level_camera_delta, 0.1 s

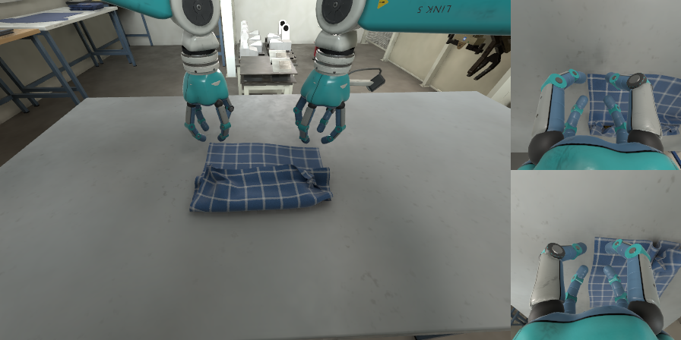R 125 245 358, -2 100 0, -70 -2 -71, 40, tips 0 -27 123, 27 0 123, 0 27 123, -26 0 123. L -93 247 369, 0 100 -1, 70 1 71, 41, tips 0 27 123, 27 0 123, 0 -27 123, -26 0 123. Base. Head 6 45. Camera 1168, 0 71 71, 100 0 0

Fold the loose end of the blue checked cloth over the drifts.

R502527506500500500501t500500500i500500500m500500500r500500500 L500527503500500500499t500501500i500500500m500500501r500500500 B500500500
